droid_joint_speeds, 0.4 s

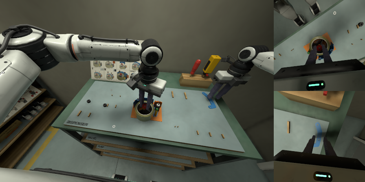R joints 88 47 -88 61 89 -90 11, 570 -402 51, 0 -1 -100, 6 -100 1, 38. L joints 101 14 -96 96 100 -86 -123, 418 6 97, 0 0 -100, 40 92 0, 23. Torso joints 345. Base. Head 8 45. Camera 150 11 466, 70 9 -71, 13 -99 0

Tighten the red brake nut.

[0.04, 0.00, -0.07, 0.00, 0.04, 0.03, 0.00, 0.71, -0.05, 0.01, 0.05, 0.00, -0.04, -0.04, -1.52, 0.70, 0.001, 0.000, 0.000, 0.000, 0.00, 0.00]
